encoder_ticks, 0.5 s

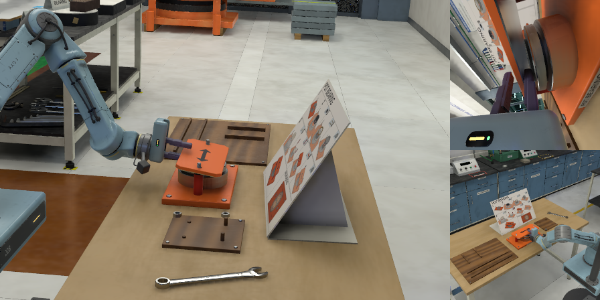R joints -83 57 -49 130 60 -58 -50, 521 269 72, 99 -2 -12, -12 -1 -99, 20. Torso joints 459. Base. Camera 771 -1450 641, -8 95 -30, 99 10 4
1099,2701,1487,3523,2726,1383,1477,20,459,0,0,2048

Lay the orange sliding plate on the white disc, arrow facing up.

1070,2702,1487,3550,2749,1371,1487,20,460,0,0,2048
